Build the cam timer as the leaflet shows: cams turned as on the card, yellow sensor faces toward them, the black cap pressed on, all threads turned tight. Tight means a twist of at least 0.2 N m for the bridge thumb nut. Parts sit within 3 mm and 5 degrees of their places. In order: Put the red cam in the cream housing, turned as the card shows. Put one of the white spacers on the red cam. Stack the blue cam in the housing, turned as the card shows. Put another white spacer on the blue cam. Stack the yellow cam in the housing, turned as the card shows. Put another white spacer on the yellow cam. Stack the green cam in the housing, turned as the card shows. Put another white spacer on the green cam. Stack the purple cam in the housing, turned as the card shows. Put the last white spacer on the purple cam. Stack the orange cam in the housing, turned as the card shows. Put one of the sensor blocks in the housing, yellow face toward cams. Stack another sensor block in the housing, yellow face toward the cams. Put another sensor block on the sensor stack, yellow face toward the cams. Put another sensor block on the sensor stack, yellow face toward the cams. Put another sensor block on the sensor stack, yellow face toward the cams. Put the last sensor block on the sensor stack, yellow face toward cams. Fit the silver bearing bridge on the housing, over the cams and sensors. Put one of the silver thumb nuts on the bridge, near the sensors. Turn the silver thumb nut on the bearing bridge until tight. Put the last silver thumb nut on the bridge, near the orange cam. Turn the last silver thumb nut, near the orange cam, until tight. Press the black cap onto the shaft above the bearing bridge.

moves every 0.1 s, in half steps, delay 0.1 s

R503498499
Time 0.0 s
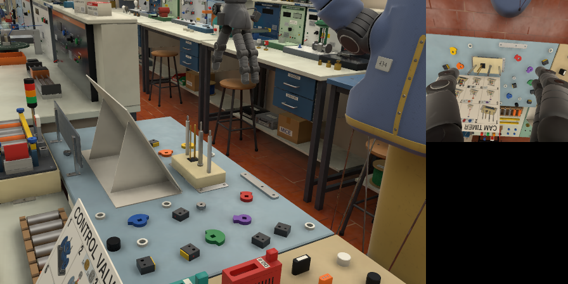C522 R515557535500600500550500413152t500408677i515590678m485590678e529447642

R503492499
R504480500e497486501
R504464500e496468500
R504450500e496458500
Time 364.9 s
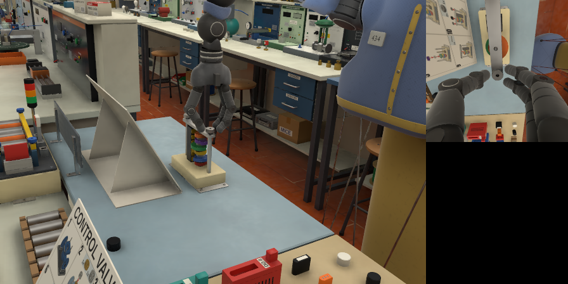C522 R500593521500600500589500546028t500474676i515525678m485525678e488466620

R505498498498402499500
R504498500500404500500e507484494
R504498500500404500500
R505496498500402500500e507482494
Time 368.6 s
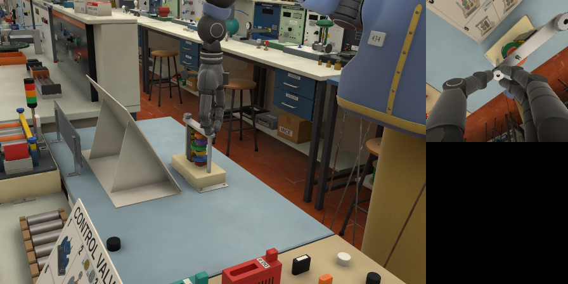C522 R500594520501600500536500593011t500482676i515516678m485515678e487468620

R501496503502592501500
R501496503500594500500e495518509
R501498503500596500500
R503496503502598501500
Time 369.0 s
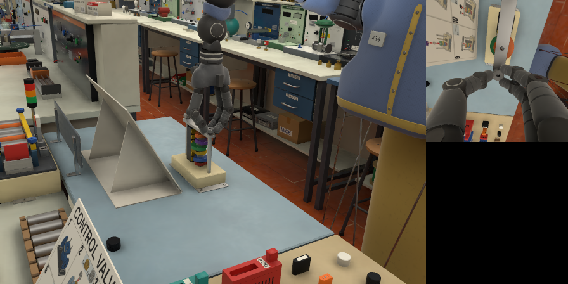C522 R500594521500600500588500548011t500482676i515515678m485515678e487469621

R503496503503594499500e493518506
R504498501500564500500
R504496501500526500500
hold
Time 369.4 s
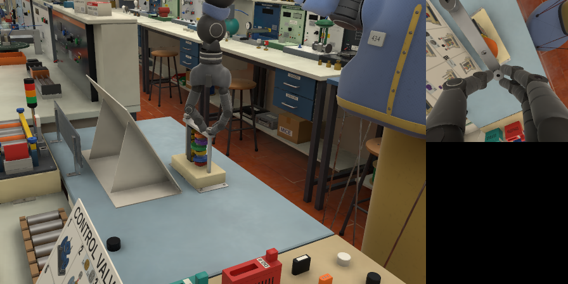C522 R500594521500600500599500487011t500482676i515515678m485515678e486473622

hold
R504496501502506501500
R504496501500514500500
R504498501500526500500
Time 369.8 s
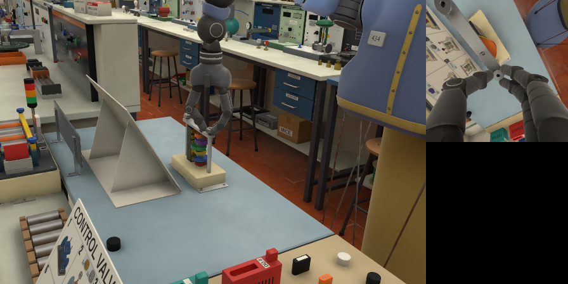C522 R500594521500600500598500482011t500482676i515515678m485515678e486473622

R503498503500536500500
R504496501500540500500e499506504
R504496501500542500500
R504498501502542501500
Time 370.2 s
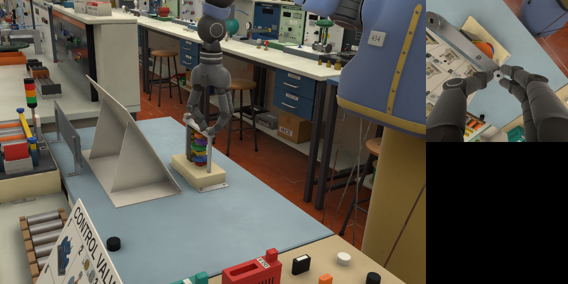C522 R500594521500600500591500459011t500482676i515515678m485516678e485474623

R504498501502542501500e503488499
R504498501500542500500e509474493
R503498499500542500500
R503498499500542500500t500523489m500477490
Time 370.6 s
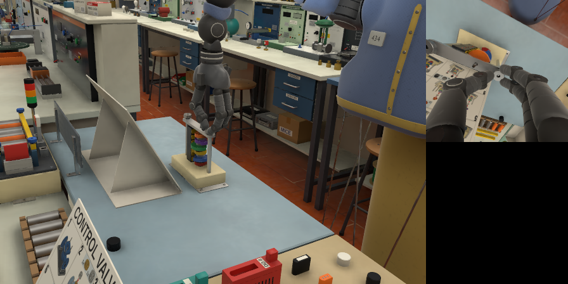C522 R500594522500600500574500432010t500483675i515514678m485517678e486471622

R503498499500542500500e498506506
R503500499500544500500
R503500499500544500500
R501498498500542500500
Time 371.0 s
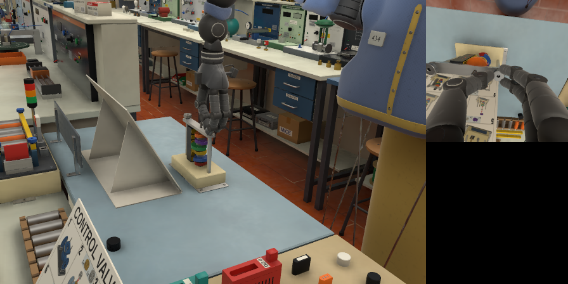C522 R500594522500600500549500413010t500483675i515513677m485518678e486472622

R501500498500540500500
R500500500500532500500e497508507
R500502500498522499500t500520491i500486494
R497506501500516500500t500512495m500481492
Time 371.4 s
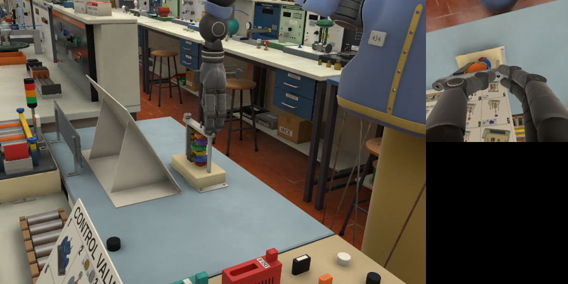C522 R501593522500600501525501403006t500486673i515511676m485518679e486473622

R498506499500514500500
R498508499500514500500t500513494i500486493m500480492
R503498499500498500500t500514494i500485493m500479492
hold
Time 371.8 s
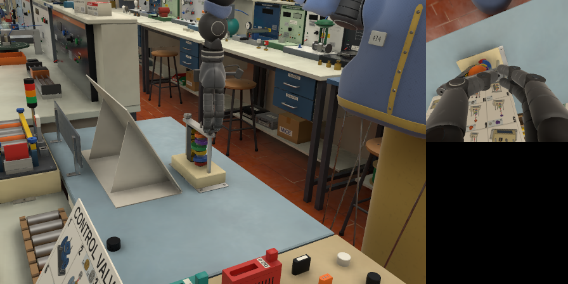C522 R501593522501600501512501401000t500491672i515509676m485516677e486474622

R502500501
Rt500516492m500480491
hold
R503498499500500500500
hold
